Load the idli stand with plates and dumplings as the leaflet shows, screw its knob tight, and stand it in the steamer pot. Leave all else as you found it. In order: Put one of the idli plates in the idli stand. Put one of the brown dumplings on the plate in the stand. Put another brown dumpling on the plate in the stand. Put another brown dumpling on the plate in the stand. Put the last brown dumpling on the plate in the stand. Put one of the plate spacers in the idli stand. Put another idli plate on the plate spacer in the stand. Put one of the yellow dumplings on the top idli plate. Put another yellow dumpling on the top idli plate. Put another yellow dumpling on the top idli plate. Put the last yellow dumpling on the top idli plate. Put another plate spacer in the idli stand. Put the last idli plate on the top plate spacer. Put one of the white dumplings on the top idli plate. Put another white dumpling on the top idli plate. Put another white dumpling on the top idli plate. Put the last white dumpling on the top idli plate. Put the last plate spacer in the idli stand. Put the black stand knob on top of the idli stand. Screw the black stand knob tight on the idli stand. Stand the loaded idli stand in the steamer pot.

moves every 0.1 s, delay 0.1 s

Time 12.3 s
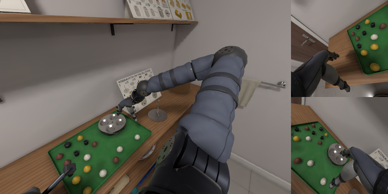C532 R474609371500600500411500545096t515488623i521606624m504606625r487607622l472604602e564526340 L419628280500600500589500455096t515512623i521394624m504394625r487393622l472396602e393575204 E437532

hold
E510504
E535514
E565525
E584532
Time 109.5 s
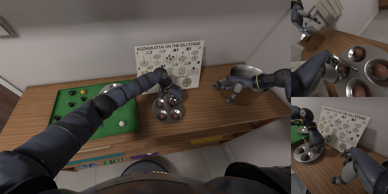C555 R598622340455587478456500590052t515501624i515592625m506544574r490540566l478539560e632578250 L542650343500600500402500517014t515474624i515434625m507455564r490458558l478459552e459591301 E497555

L499500500
Lt500495499i501505499r500499499
L499499500t500498500i500502500r500499500
L500497500t500501500i500499500r500501500e498496503
L500495500t500502500i500498500r500501500e497493504
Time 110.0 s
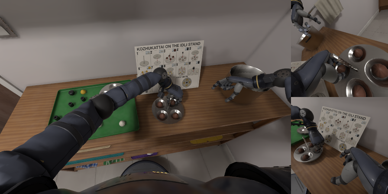C555 R598622340455587478456500590052t515501624i515592625m506544574r490540566l478539560e632578250 L542650344500600500401500517014t515474624i515434625m507455564r490458558l478459552e459592301 E497555

L500492500t500503500i500497500e496493504
L500487500t500504500i500496500e494490507
L497483500t500508500i500492500m500501504r500501502l500500502e490488508
L486478500499497500500i500493500m500501507r500502503l501503503e478493507
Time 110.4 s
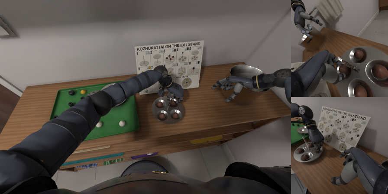C555 R598622340455587478456500590052t515501624i515592625m506544574r490540566l478539560e632578250 L542646344500600500401500517019t515477625i515430625m507455564r490459558l478459552e457588304 E497555

L473476499498494500500m500501507r500501506l501502504
L463478500498493500500m500500505l500500502
L457482500497492500500r500499503l500500502
L453487500496491500500m500500502r500500502l500501502
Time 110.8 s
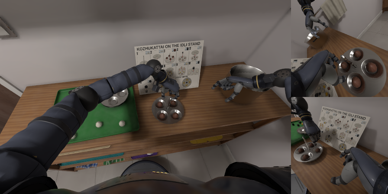C555 R598622340455587478456500590052t515501624i515592625m506544574r490540566l478539560e632578250 L532636344500600499400500510028t515484625i515423625m507457572r490460563l479460556e442586306 E497555

L450491500496490500500r500500502l501501503
L448494500496489501500
L446496500495488500500e453498486
L446498500495488499500e454497483
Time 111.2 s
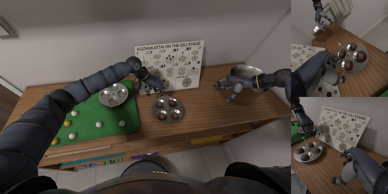C555 R598622340455587478456500590052t515501624i515592625m506544574r490540566l478539560e632578250 L507631343500600493400500492029t515484625i515423625m506457574r490460566l479461559e416586301 E497555

L446500500496488500500
L446502501496488500500
L446502501495487499500
L446504500495487499500
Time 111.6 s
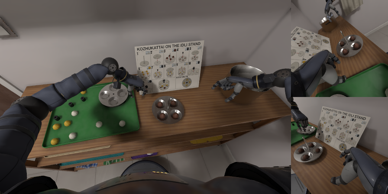C555 R598622340455587478456500590052t515501624i515592625m506544574r490540566l478539560e632578250 L486631343503599488403500475029t515484625i515423625m506457574r490460566l479461559e402586293 E497555

L446504500496487498500
L446505500496487498500e469493473
L446506500496487498500
L446506500496487498500
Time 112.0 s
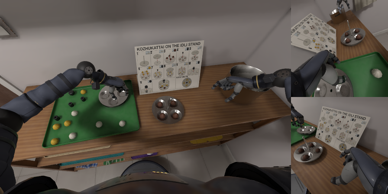C555 R598622340455587478456500590052t515501624i515592625m506544574r490540566l478539560e632578250 L462633343509598482410500456029t515484625i515423625m506457574r490460566l479461559e387584281 E497555

L446507500496487498500
L446507501496487498500
L446508500496487498500
L445508499497488498500
